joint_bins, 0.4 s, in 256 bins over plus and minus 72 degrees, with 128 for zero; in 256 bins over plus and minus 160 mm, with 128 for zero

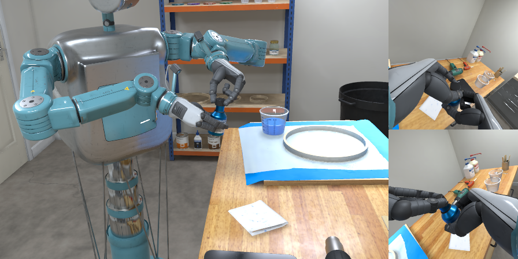R joints 80 26 -80 108 26 -59 139, 547 53 276, 27 84 -47, 93 -35 -10, 16, tips 10 22 123, 17 60 125, 6 46 60. L joints 87 40 -72 118 42 -72 132, 543 56 340, 36 -74 -56, -86 -50 10, 11, tips 15 -28 124, 16 -63 125, 7 -44 63. Torso joints 398. Camera 1312 -589 660, -75 54 -37, 60 80 -4

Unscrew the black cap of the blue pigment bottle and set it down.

128 128 128 128 128 128 128 4 128 128 128 128 128 128 128 128 128 129 128 129 128 130 127 127 0 128 128 128 128 128 128 128 128 128 128
